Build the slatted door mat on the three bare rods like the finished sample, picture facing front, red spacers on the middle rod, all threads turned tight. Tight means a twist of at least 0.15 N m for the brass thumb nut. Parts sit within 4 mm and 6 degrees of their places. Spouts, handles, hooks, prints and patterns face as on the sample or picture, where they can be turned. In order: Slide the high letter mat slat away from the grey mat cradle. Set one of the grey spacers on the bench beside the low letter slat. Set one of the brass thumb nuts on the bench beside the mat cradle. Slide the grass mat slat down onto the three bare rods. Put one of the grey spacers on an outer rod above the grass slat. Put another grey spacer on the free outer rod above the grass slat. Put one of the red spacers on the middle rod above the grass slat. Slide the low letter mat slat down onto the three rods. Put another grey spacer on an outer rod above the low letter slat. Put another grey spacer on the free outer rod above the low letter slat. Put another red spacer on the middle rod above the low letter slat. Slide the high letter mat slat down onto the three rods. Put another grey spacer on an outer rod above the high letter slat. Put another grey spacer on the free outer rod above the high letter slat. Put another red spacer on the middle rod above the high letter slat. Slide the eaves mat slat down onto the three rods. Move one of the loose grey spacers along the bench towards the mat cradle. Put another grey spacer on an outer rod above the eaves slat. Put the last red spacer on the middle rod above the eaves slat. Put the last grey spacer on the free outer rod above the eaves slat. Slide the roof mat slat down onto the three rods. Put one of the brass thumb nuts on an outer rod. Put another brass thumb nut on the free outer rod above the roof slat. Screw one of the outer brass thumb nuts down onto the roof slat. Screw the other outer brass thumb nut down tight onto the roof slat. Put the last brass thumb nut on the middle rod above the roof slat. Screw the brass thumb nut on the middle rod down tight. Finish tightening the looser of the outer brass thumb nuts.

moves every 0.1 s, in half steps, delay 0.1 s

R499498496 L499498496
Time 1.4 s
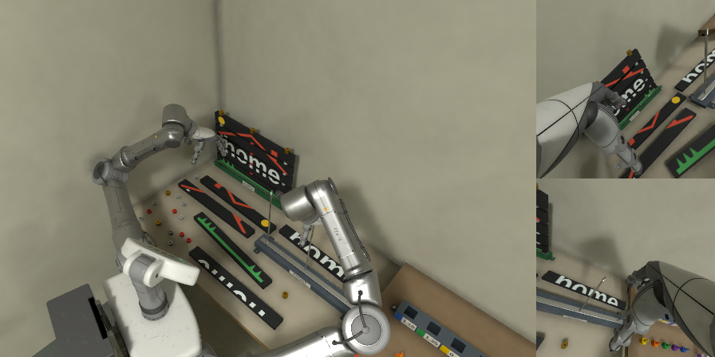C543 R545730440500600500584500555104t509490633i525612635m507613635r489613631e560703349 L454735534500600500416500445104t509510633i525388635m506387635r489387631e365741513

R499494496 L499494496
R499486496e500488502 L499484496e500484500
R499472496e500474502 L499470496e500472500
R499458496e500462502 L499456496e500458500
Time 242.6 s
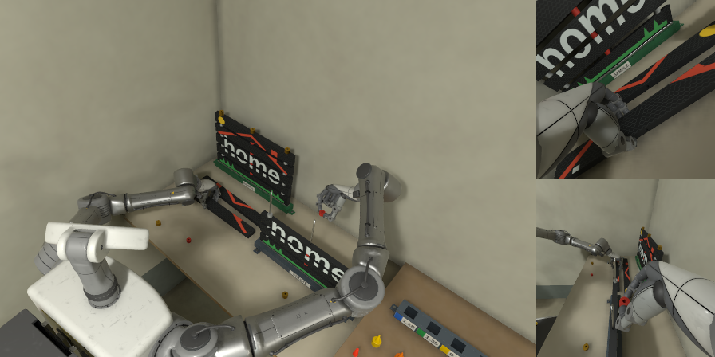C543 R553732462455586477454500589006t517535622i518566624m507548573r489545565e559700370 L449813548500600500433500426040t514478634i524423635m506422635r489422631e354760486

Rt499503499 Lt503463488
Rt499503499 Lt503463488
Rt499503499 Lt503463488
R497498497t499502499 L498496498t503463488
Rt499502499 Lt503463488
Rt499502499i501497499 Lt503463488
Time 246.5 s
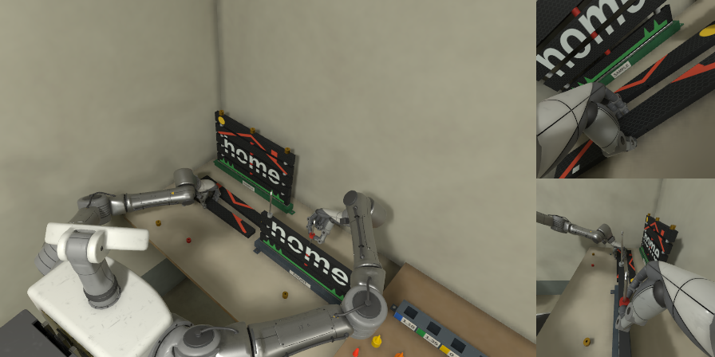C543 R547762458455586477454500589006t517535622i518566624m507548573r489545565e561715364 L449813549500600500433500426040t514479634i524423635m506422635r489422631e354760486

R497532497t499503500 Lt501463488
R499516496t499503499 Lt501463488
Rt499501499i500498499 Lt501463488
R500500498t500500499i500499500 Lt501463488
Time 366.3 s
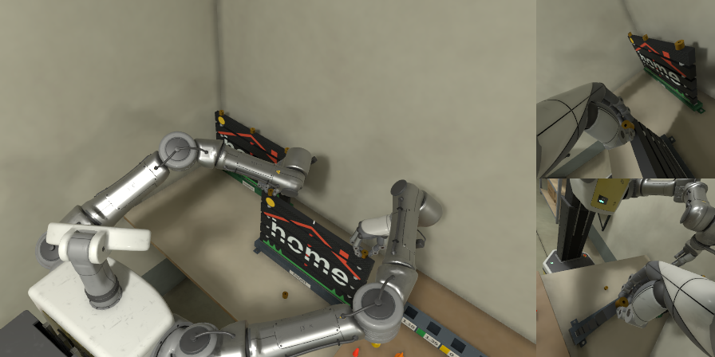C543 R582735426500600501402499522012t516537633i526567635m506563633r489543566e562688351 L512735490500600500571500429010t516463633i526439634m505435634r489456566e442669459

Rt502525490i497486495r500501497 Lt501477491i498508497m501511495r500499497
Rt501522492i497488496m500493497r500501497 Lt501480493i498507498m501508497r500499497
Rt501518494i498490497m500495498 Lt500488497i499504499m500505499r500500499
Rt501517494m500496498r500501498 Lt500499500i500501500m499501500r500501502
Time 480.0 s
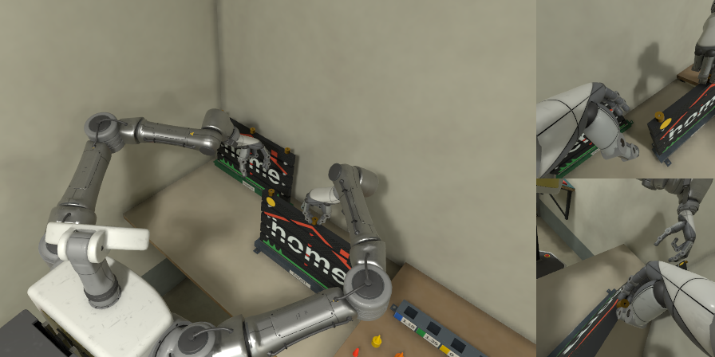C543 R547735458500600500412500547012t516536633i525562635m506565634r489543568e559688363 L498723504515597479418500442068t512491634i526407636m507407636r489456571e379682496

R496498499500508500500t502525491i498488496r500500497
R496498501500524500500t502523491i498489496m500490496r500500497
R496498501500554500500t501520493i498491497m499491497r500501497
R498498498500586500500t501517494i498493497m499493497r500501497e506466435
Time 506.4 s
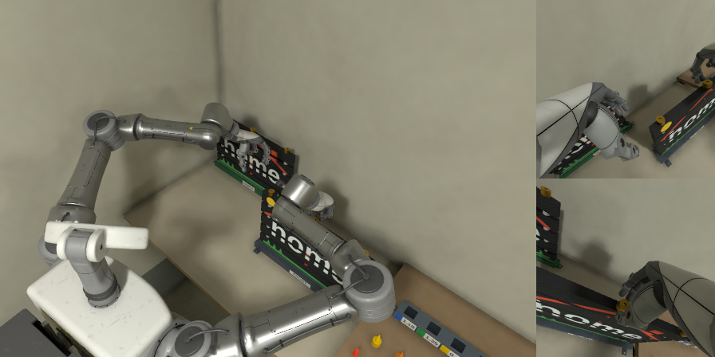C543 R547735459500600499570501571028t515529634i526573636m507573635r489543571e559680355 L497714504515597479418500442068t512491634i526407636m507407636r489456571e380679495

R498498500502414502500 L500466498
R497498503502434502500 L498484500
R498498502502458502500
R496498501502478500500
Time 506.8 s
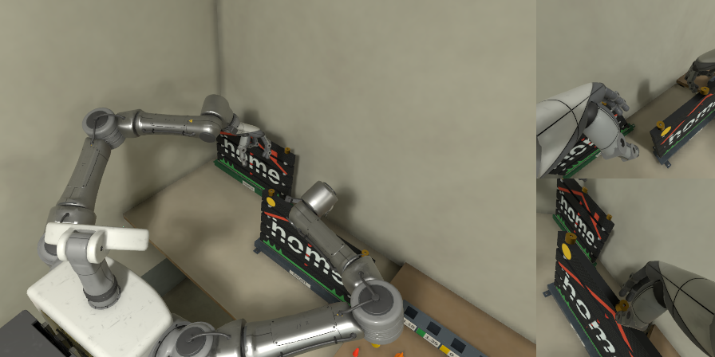C543 R547735459500600500529500596028t515529634i526573636m507573635r489543571e560681347 L498710504515597479418500442068t512491634i526407636m507407636r489456571e380677494

hold
hold
hold
hold
hold
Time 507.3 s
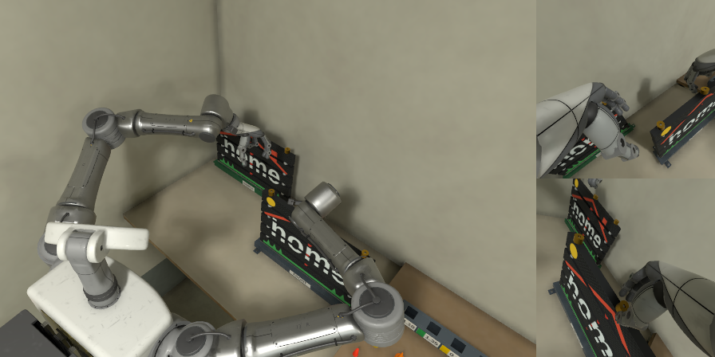C543 R547735459500600500526500597028t515528635i526573636m507573635r489543571e560681347 L498710504515597479418500442068t512491634i526407636m507407636r489456571e380677494

R497498497t500503500i500497500m500498500
Rt501506500i500494500m500495500
Ri500494500m500495500
Rt500501500i500494500m500495500
Rt500505498i499498499m500499499
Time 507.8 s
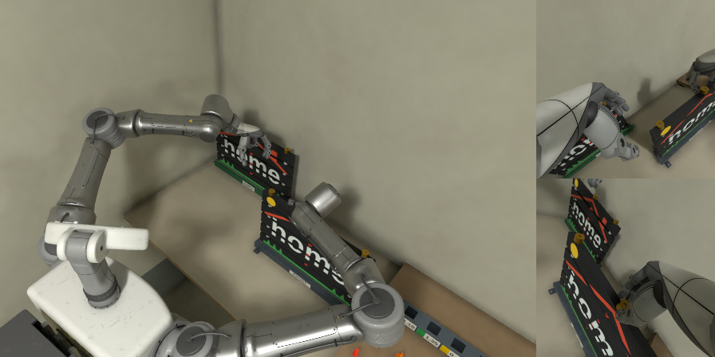C543 R547735459500600500526500597018t515532635i526566636m507567635r489543571e561681346 L498710504515597479418500442068t512491634i526407636m507407636r489456571e380677494

Rt501513496i499495498m500496498r500501498
Rt501516495i499495497m500496497r500500497
R496498499t501513496i499495498m499494497r500500497
Rt501517494i499493497m499491496r500500497
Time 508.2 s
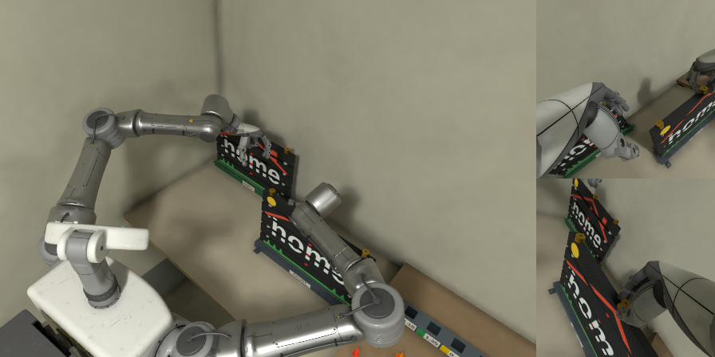C543 R547735459500600500526500597013t516536633i525564634m506567634r489543568e561681346 L498710504515597479418500442068t512491634i526407636m507407636r489456571e380677494

Rt502521493i498491497m499490496r500500497
Rt502521492r500500497
Rt501522492m500489496r500501497
Rt501521492i499491497r500501497
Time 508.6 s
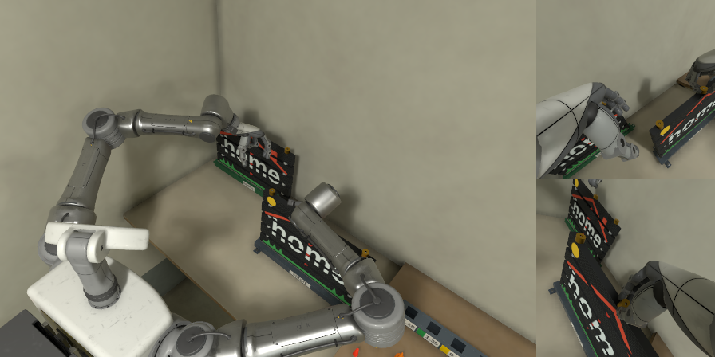C543 R547735459500600500526500597012t516537633i525564634m506566634r489544564e561681346 L498710504515597479418500442068t512491634i526407636m507407636r489456571e380677494

R498498498500502500500t501521492r500501497
R498498498500516500500t501522492
R498498498500532500500t501522492r500501498
R498498498500540500500t501522492e495492524
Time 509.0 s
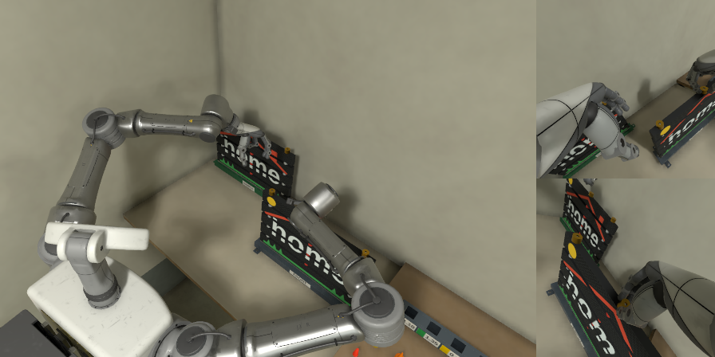C543 R547735459500600500536500593012t516537633i526563634m507567635r489545561e560681347 L498710504515597479418500442068t512491634i526407636m507407636r489456571e380677494

R500498498500540500500t502526490i498490497m499487494r500502499
R500498498498540500500t502529488i497489496m499484493
R500498498498538500500t503532485i497488495m499482491
R500498498500526498500t502532486
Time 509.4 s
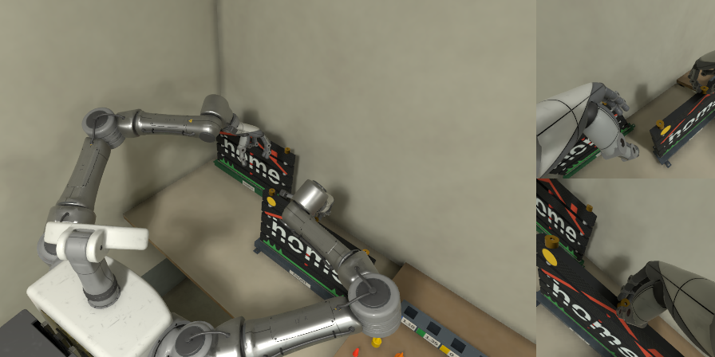C543 R547735459499600500561501579011t516537633i525562634m507567635r489547560e559680352 L497710504515597479418500442068t512491634i526407636m507407636r489456571e380677494

Rt502532486
R499498496500502500500t502532485
Rt502532485
Rt502532485
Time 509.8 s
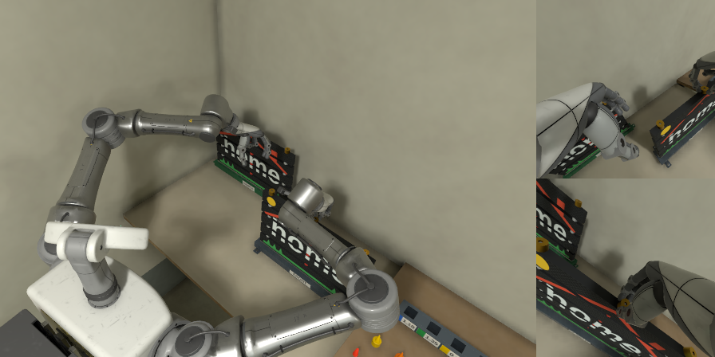C543 R547735459500600500564500577011t516537633i525562634m508567635r489547560e559680353 L497710504515597479418500442068t512491634i526407636m507407636r489456571e380677494

R502498498500514500500t502531486
R502498498500530500500t502531486
R503498495500538500500t502531486
R505498495500542500500t502531486
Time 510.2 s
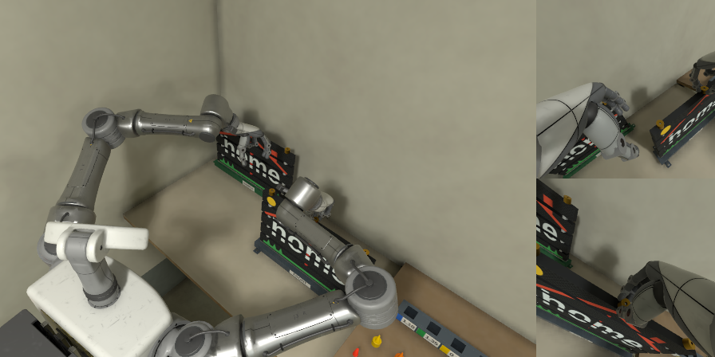C543 R546735459499600500577500563010t517538633i525560633m508568635r489547560e558679356 L497710504515597479418500442068t512491634i526407636m507407636r489456571e380677494

R506498492500542498500t502532485i498489496m498478490
R506498490500542498500t502532486e486488538
R506496490500530500500t502532485i498492497
Rt503533485m495478489
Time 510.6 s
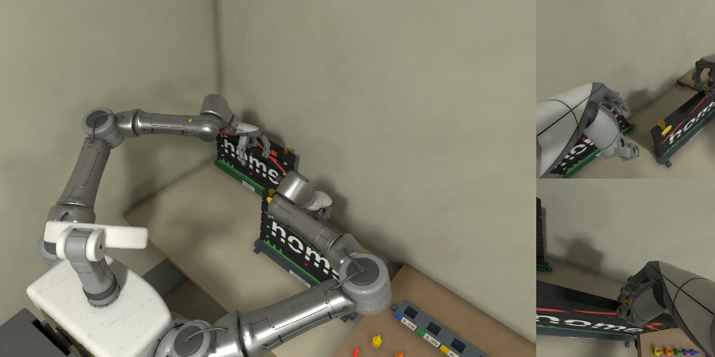C543 R546735459500600501590500543009t517538633i525557633m511568635r489547560e556677362 L497710504515597479418500442068t512491634i526407636m507407636r489456571e380677494

R508498490t503533485i498494498
Rt503533485m494477489
Rt502530488i498495498m494478490
R506498492t501514496i499498499m497490497
Rt500499500i500500499m501500500
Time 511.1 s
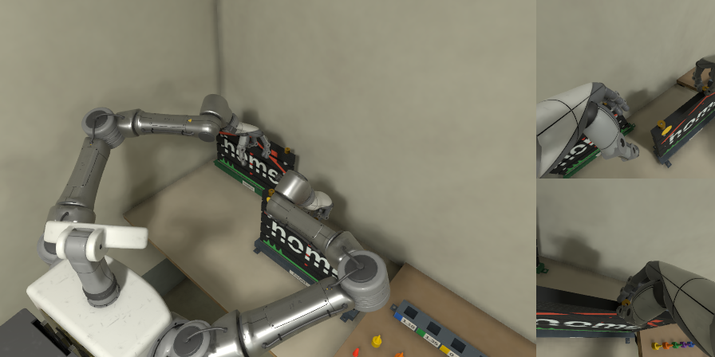C543 R546735459500600501590500543009t516538634i525557634m509568635r489547560e556677363 L497710504515597479418500442068t512491634i526407636m507407636r489456571e380677494

R505498493498502500500i500501500
Rt500500499i500501500m501501499
Rt500500499i500502500
Rt500499500i500503500m501502500
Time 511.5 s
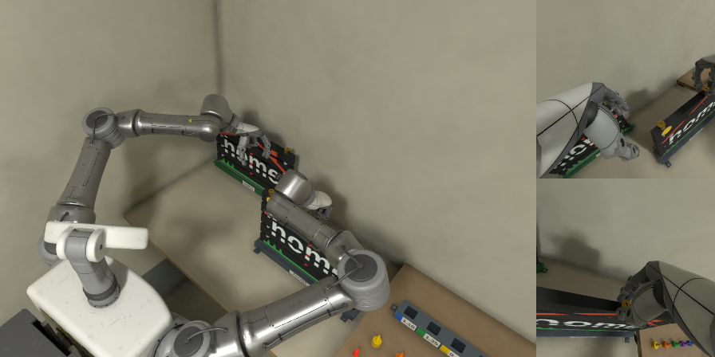C543 R546735459500600500590500543013t516535634i526558633m511570635r489547560e556677363 L497710504515597479418500442068t512491634i526407636m507407636r489456571e380677494

R505498493t499495500i501509501m500505500r500499502
Rt499493500i500514501m498506500r500498505
Rt499493500i499514501m497503500r500499506
Rt500497500i499507501m496499500r500499506
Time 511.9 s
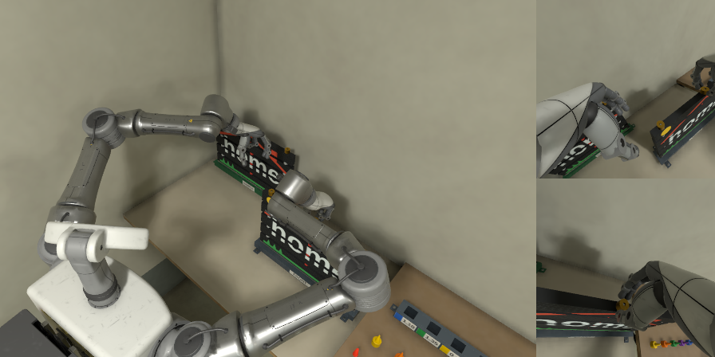C543 R547735458500600500591500542029t515528634i526572634m510575635r489545565e556677363 L498710503515597479418500443068t512491634i526407636m507407636r489456571e380677494

Rt500500501i500501501r500499505
Rr500498504
Rr500499503
hold
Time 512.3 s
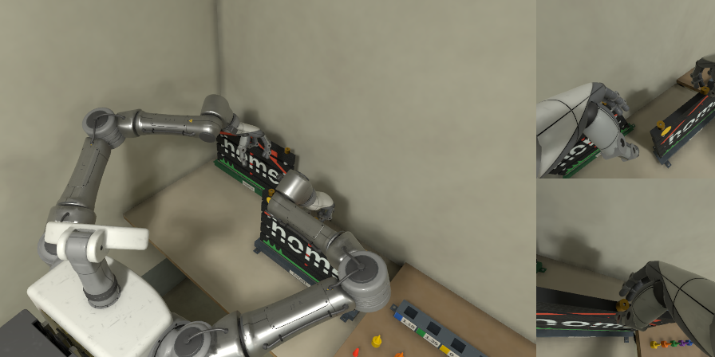C543 R547735458500600500591501542029t515528635i526573635m507573635r489543571e556677363 L498710504515597479418500442068t512491634i526407636m507407636r489456571e380677494

hold
R498486498
R500474498
R503464493500496500500
R511462485500492500500t500498500i500501500m500501500
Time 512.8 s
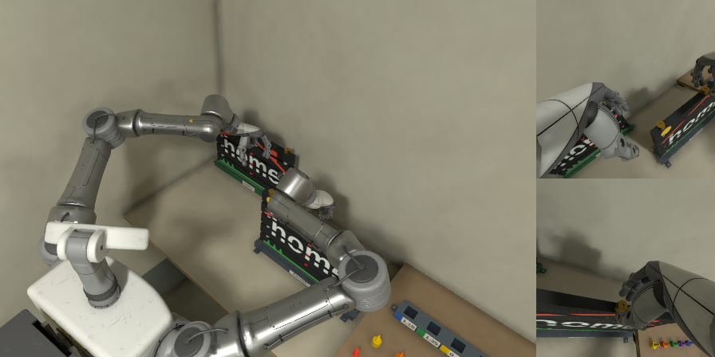C543 R547731458500600500590501543029t515528635i526573635m507573635r489544571e556675362 L498710504515597479418500442068t512491634i526407636m507407636r489456571e380677494

R526468471502480500500t499496499i500504500m500504500
R542480460502470500500
R555492446500462500500t500498500
R560498441500456500500
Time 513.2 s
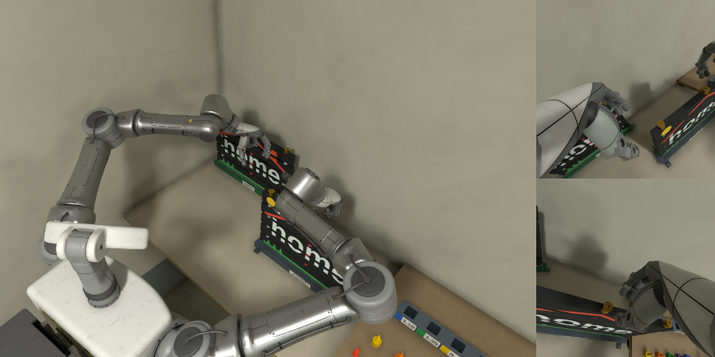C543 R554727452500600500582500557036t514525634i526577635m507577635r489544571e559676347 L497710504515597479418500442068t512491634i526407636m507407636r489456571e380677494

R562500439500454500500e508512400
R562500439500454500500
R562498439500454500500
R562500439500454500500 L496498499
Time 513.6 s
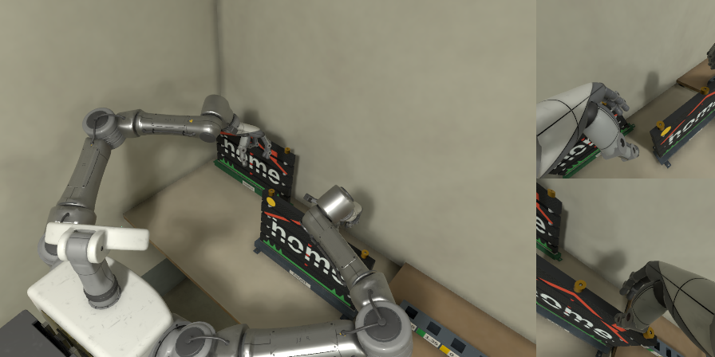C543 R569727438500600499555500583036t514525634i526577635m507577635r489544571e559679327 L498710503515597479418500442068t512491634i526407636m507407636r489456571e380677494

R559500443502456500500
R554500449500460500500
R540498460500470500500
R525498474500480500500
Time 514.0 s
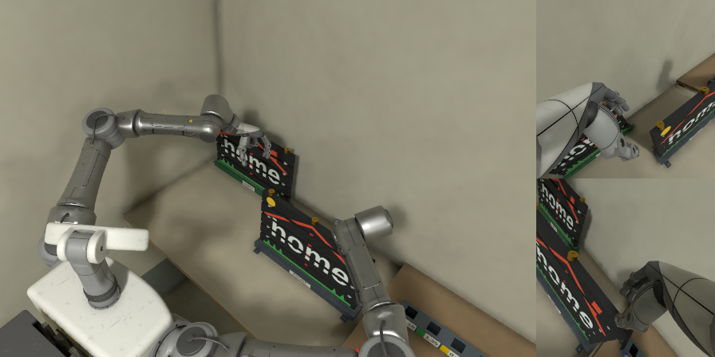C543 R580727429500600500532500595036t514525634i526577635m507577635r489544571e558680316 L498710503515597479418500442068t512491634i526407636m507407636r489456571e380677494

R509502488500490500500
R501508496
R496514499
R496520499
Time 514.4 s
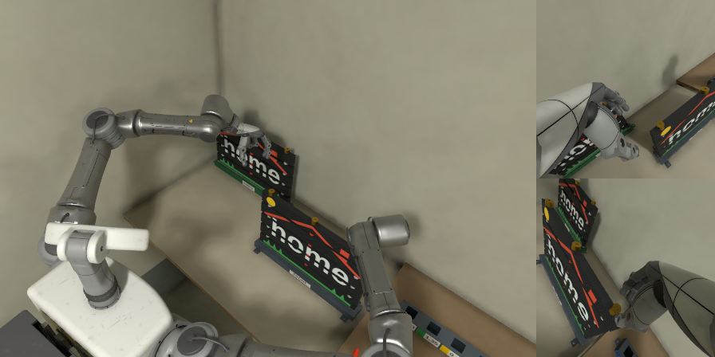C543 R582729426500600500526500597036t514525634i526577635m507577635r489544571e558681315 L498710503515597479418500442068t512491634i526407636m507407636r489456571e380677494

R498522498
R498520498
R496514499
R496508501
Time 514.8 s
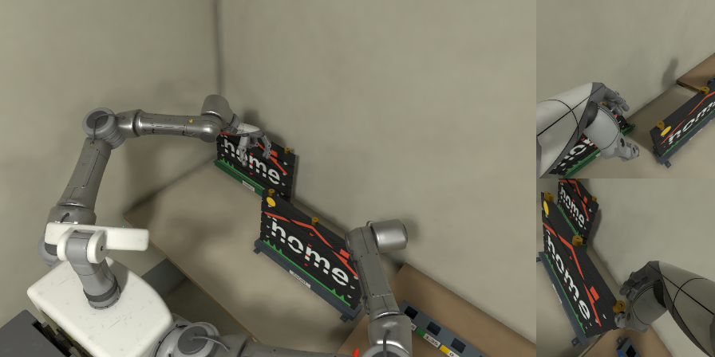C543 R583734426500600500526500597036t514525634i526577635m507577635r489544571e558682314 L498710503515597479418500442068t512491634i526407636m507407636r489456571e380677494

R496502501
hold
hold
hold
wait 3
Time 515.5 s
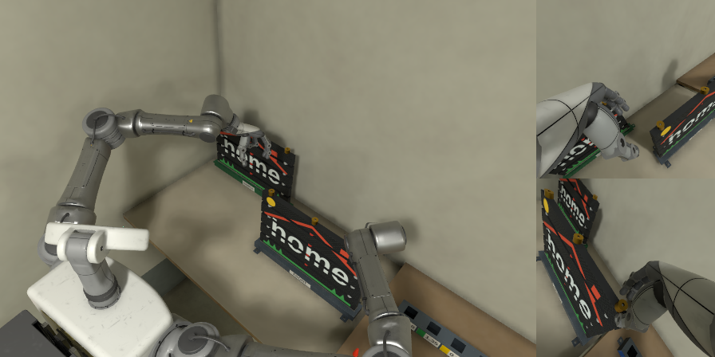C543 R582734426500600500526500597036t514525634i526577635m507577635r489544571e558682314 L498710503515597479418500442068t512491634i526407636m507407636r489456571e380677494

hold
R496496501
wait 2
R496498499
Re500494508
R496498499
R494496499
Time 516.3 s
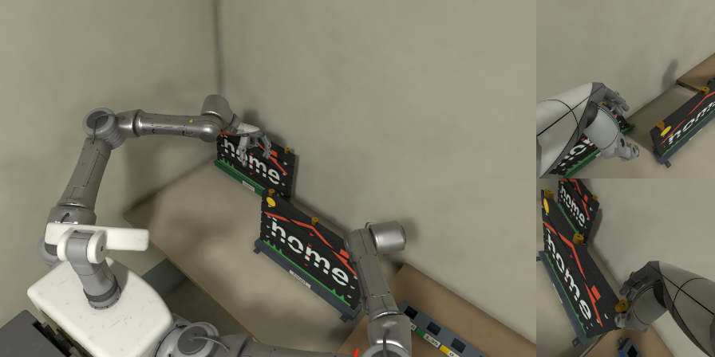C543 R582734426500600500526500597036t514525634i526577635m507577635r489544571e558681315 L498710503515597479418500442068t512491634i526407636m507407636r489456571e380677494

hold
R496498499t501504500i500497500m500497500
Rt501508500i500493500m500493500
Rt502510500i500490500m500490500
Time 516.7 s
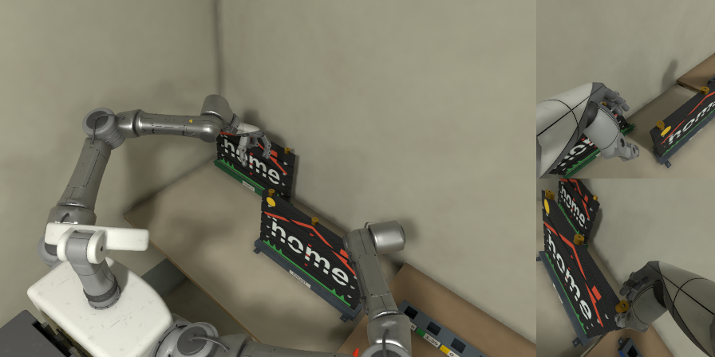C543 R582735426500600500526500597030t515528634i526574635m507574635r489544571e558681315 L498710503515597479418500442068t512491634i526407636m507407636r489456571e380677494

Rt501505500i500495500m500495500
Rt500499500i499495500m500495500
Rt500503499i499499500m499499500
Rt501515496i499493498m499494498r500500498
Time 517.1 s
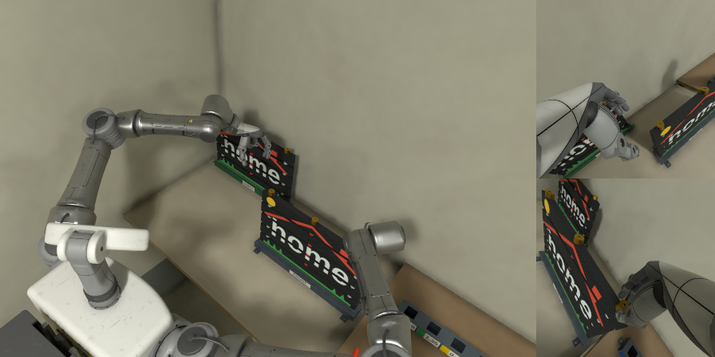C543 R582735426500600500526500597019t515532634i525567635m507567635r489544571e558681315 L498710503515597479418500442068t512491634i526407636m507407636r489456571e380677494

Rt503528490i498488496m499488495r500500497
Rt504533486i498485494m499485493r500500497
Rt503529487i498488495r500500497
Rt503527489r500500497
Rt502525490i498489496m500487494r500500497
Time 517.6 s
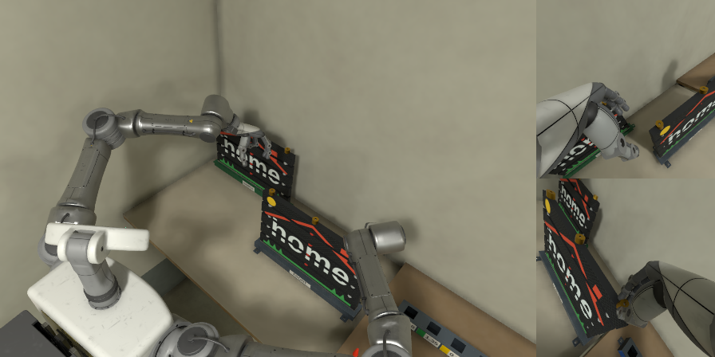C543 R582735426500600500526500597011t516537633i525563634m506566635r489544567e558681315 L498710503515597479418500442068t512491634i526407636m507407636r489456571e380677494

Rt502523492i498490497m501488495r500500497
Rt501521492i498492497m501490495r500501497
Rt501519494i499493498m500491496r500501497
Rt501516495i499494498m500492497
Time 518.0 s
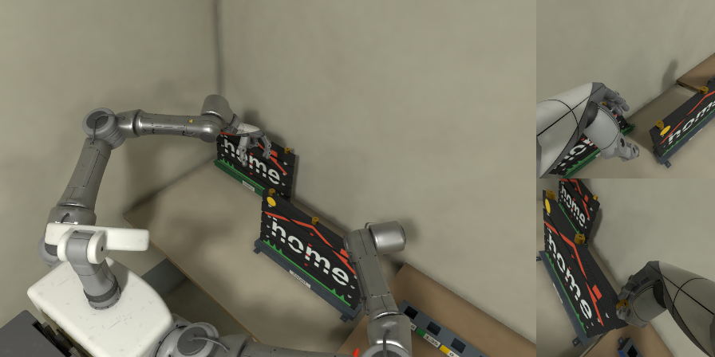C543 R582735426500600500526500597012t516536634i525564634m507566635r489544563e558681315 L498710503515597479418500442068t512491634i526407636m507407636r489456571e380677494

Rt500515495i499495498r500501498
R496496501500508500500t502524491i498491497m499488495
R496496501500524500500t503533485i497486494m499484492r500501499
R496496501500536498500t503533485m499483492
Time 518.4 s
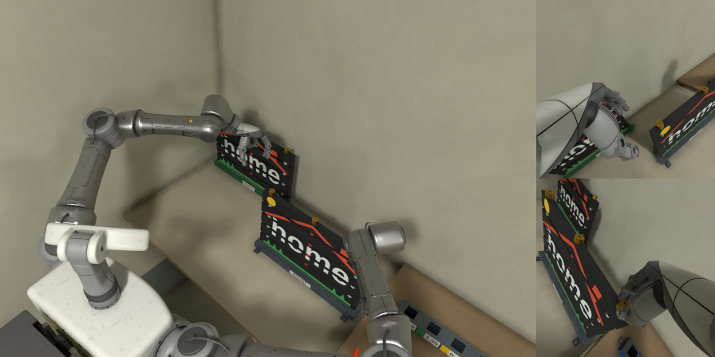C543 R582735426499600500530500595012t516536634i525564635m506566635r489545561e558681315 L498710503515597479418500442068t512491634i526407636m507407636r489456571e380677494

R496496499500540498500t503534484i498485494m499482491r500501500
R498496498500542500500t503534484
R499498496500542500500t503533485m499480490
R501498496500532500500t503532486i497489496
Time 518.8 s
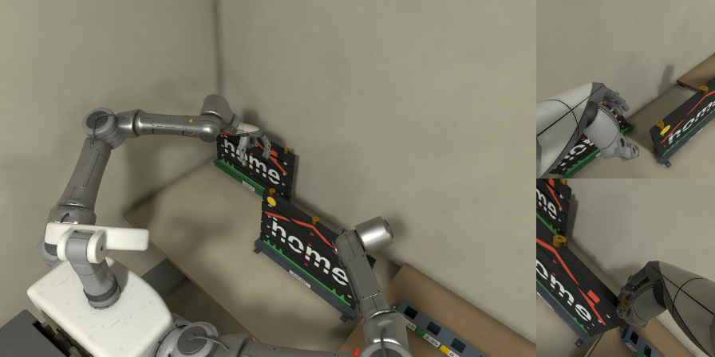C543 R582735427500600500556500583009t517538633i526560633m505567635r489546561e558682316 L497710504515597479418500442068t512491634i526407636m507407636r489456571e380677494

Rt503532485r500500499
Rt502532485i497491496
Rt502532485i498491496m500479489
Rt502532485
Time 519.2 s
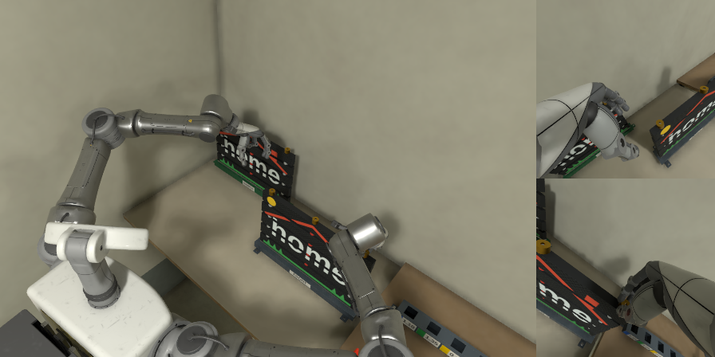C543 R581735427500600500563500577008t517539633i525559634m506567635r489546560e558682317 L497710504515597479418500442068t512491634i526407636m507407636r489456571e380677494

R503498493500512498500t502532485
R505498493500526500500t502532485m499478489
R505498493498536500500t502532485
R506498492498542500500t502532486
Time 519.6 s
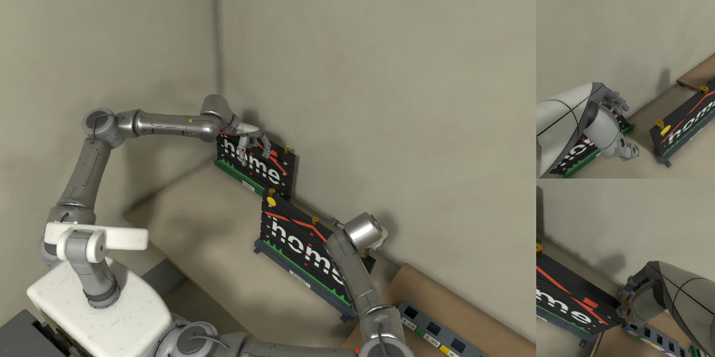C543 R581734427500600500574500567008t517539633i526559633m504567635r489546560e559682318 L497710504515597479418500442068t512491634i526407636m507407636r489456571e380677494

R506498490500544500500t502532485
R506498490500544498500t501531485e504492534
R506498490498534498500t501531486i496489496m503476488
R508498490498518500500t501531486
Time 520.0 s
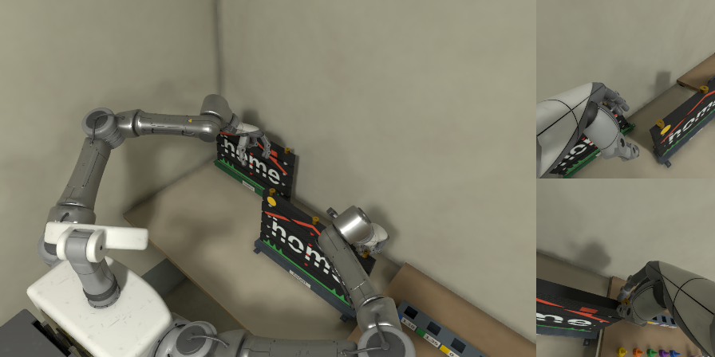C543 R581734427500600500590500544007t517540633i526559634m503567636r489546560e560681324 L497710504515597479418500442068t512491634i526407636m507407636r489456571e380677494

Rt501531486
Rt501531485m502476487
Rt500531485
R506498490t500517494i498494498m501487494
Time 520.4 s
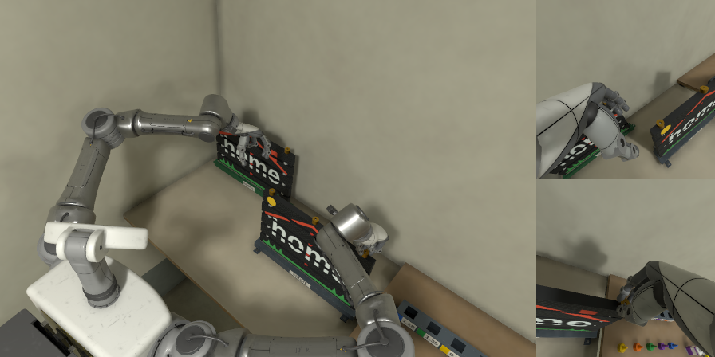C543 R581734427500600500590500543008t517539633i527559634m506568636r489546560e560681324 L497710504515597479418500442068t512491634i526407636m507407636r489456571e380677494

R505498493t500501500i499500500m499498500
Rt500501500m498500500
R503500493t500500499i499500500m499501500
R501500496i499499499
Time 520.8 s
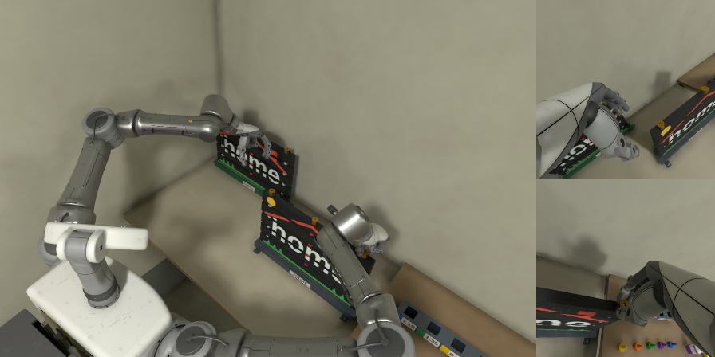C543 R582734426500600500591500542014t516535634i527562635m504567636r489546560e560681324 L497710504515597479418500443068t512491634i526407636m507407636r489456571e380677494

Rt500502499i500500499m499502500
Rt500499499i500504499m499505500r500500501
Rt499494500i500510500m501507500r500498505
Rt499493500i499512501m502505500r500497507
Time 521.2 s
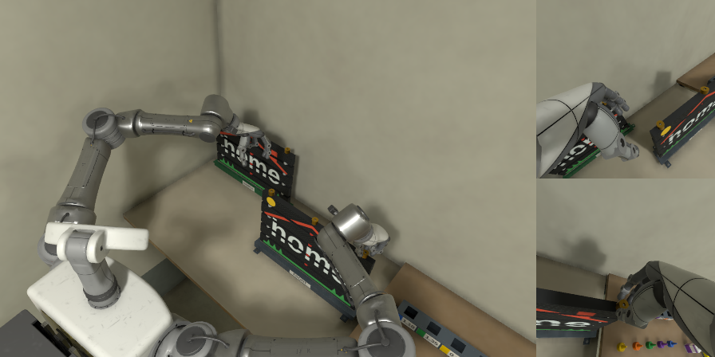C543 R582734426500600500591500542021t516532634i527566634m503573636r489546561e560681324 L498710503515597479418500443068t512491634i526407636m507407636r489456571e380677494

Ri499507501m503501500r500497507
Rt500499500m502498499r500499506
Ri500499500r500500504
Ri500499500
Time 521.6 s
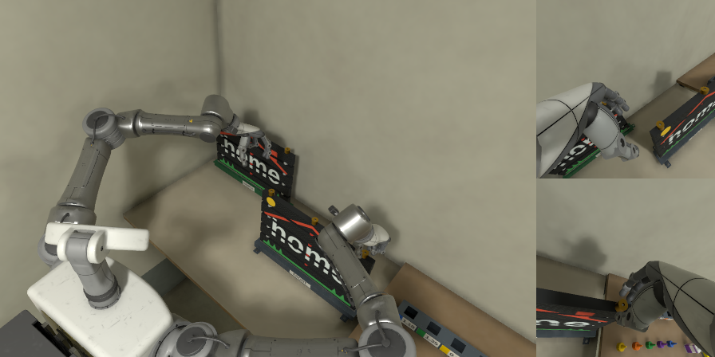C543 R582735426500600500591500542029t515528634i526573635m506573635r489543570e560681324 L498710503515597479418500442068t512491634i526407636m507407636r489456571e380677494

Rr500500501
Rr500500501
hold
R498492498
R496484499
R498472498
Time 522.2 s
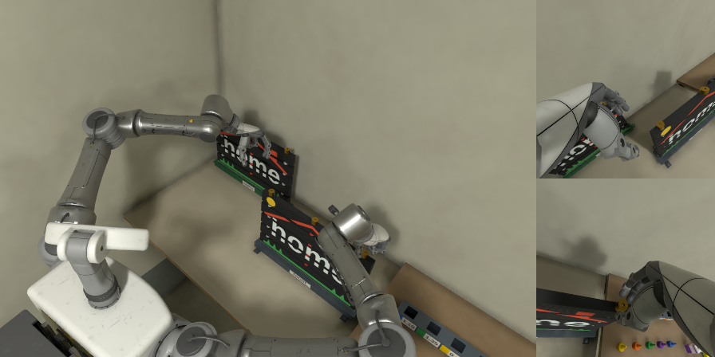C543 R582733426500600500591500542028t515529634i526573635m506573635r489543571e560680324 L498710503515597479418500442068t512491634i526407636m507407636r489456571e380677494

R503462493
R513458485t499496500i500504500m501504500
R528462471t499492500i500508500m501508500
R542468458t498490500i500511500m500511500
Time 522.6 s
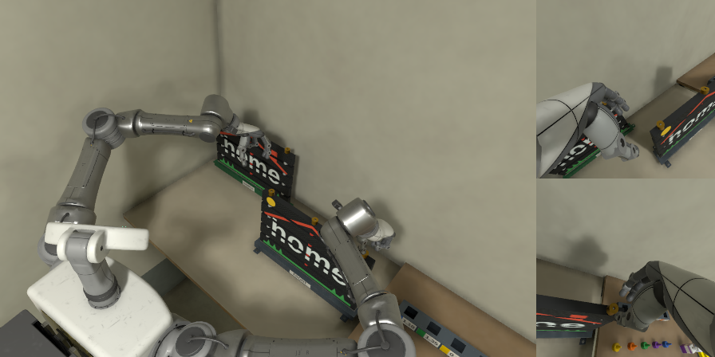C543 R586726423500600500591500542035t514525634i526576635m507576635r489543571e558679321 L497710504515597479418500442068t512491634i526407636m507407636r489456571e380677494

R552476447t498489500i500511500m500511500
R550482450t498489500i500511500m500511500
R537488463t498490500i500510500m500510500
R522492479
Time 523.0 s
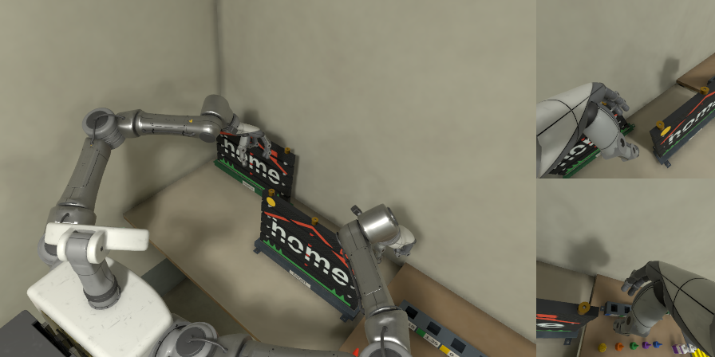C543 R596722414499600500591501542063t512512634i526591635m507591635r489543571e557679314 L498710503515597479418500442068t512491634i526407636m507407636r489456571e380677494

R506496490
hold
hold
hold
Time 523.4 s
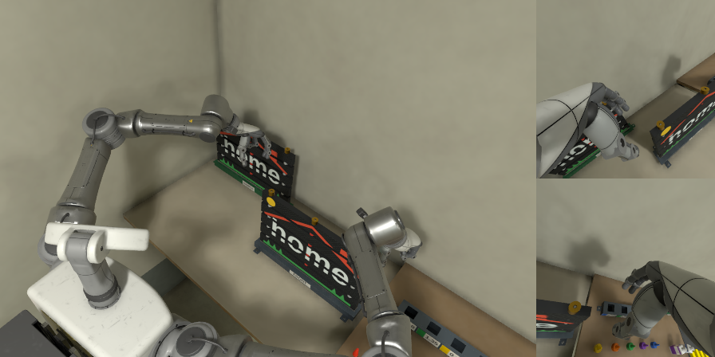C543 R597722413500600500591500542069t512509634i526594635m507594635r489543571e557679313 L498710504515597479418500442068t512491634i526407636m507407636r489456571e380677494

hold
hold
hold
hold
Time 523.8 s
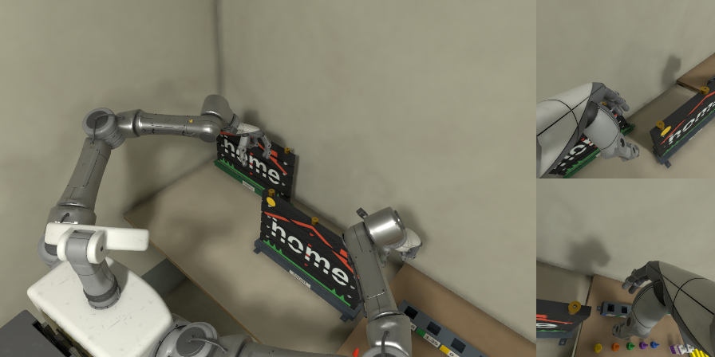C543 R597722413500600500591500542069t512509634i526594635m507594635r489543571e557679313 L498710503515597479418500442068t512491634i526407636m507407636r489456571e380677494

hold
hold
hold
hold
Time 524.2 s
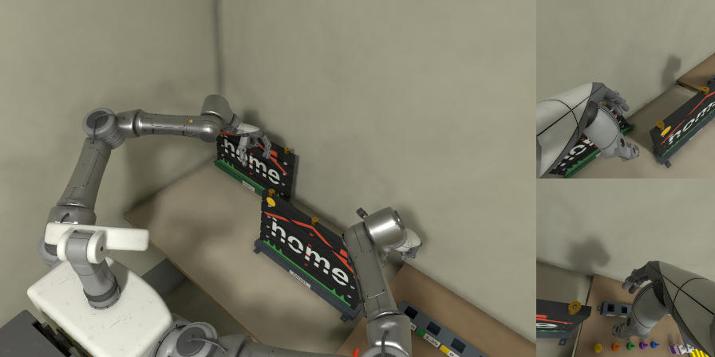C543 R597722413500600500591500542069t512509634i526594635m507594635r489543571e557679313 L498710503515597479418500442068t512491634i526407636m507407636r489456571e380677494

done
